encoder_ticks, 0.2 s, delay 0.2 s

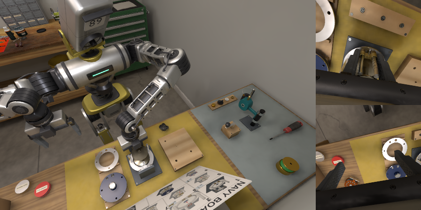R joints 132 74 -108 142 -65 95 -103, 256 -248 187, 0 0 -100, 17 99 0, 110. L joints 104 7 -113 95 103 -68 79, 393 -22 50, 0 1 -100, 7 100 1, 37. Torso joints 412. Base. Camera 719 -96 692, -56 35 -75, 57 82 -5
3553,2894,817,3663,1303,3134,872,110,3235,2128,757,3134,3220,1274,2947,37,412,0,0,2048

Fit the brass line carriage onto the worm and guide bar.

3553,2894,817,3663,1303,3134,872,110,3235,2128,757,3134,3220,1274,2947,52,412,0,0,2048
